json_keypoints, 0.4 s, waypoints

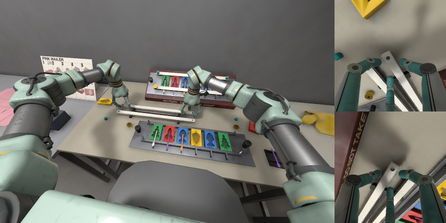R 592 -44 38, 0 0 -100, -100 0 0, 45, tips 0 -31 147, 26 15 147, -27 15 146. L 588 376 38, -1 0 -100, 100 1 -1, 47, tips 0 32 146, 27 -15 146, -27 -16 146. Base. Camera 106 15 541, 67 11 -73, 16 -99 0
{"right": {"points": [591.9, -43.1, 157.6, 624.2, -43.5, 37.5, 559.0, -43.7, 37.7], "thumb": [0.0, -30.7, 146.7], "index": [26.4, 15.3, 146.7], "middle": [-26.6, 15.1, 146.5]}, "left": {"points": [589.2, 375.7, 157.6, 622.0, 375.8, 37.3, 555.0, 375.4, 37.8], "thumb": [0.0, 31.6, 146.5], "index": [27.1, -15.5, 146.4], "middle": [-27.4, -15.8, 146.2]}, "base": [0.0, 0.0, 0.000]}

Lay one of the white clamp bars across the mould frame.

{"right": {"points": [591.9, -42.5, 144.5, 625.1, -42.9, 24.5, 558.4, -43.1, 24.6], "thumb": [0.0, -30.6, 146.7], "index": [26.8, 15.4, 146.7], "middle": [-27.0, 15.4, 146.4]}, "left": {"points": [589.1, 375.5, 145.5, 622.3, 375.8, 25.4, 554.9, 375.3, 25.7], "thumb": [0.0, 31.9, 146.4], "index": [27.1, -15.4, 146.2], "middle": [-27.7, -16.0, 146.3]}, "base": [0.1, 0.0, 0.000]}
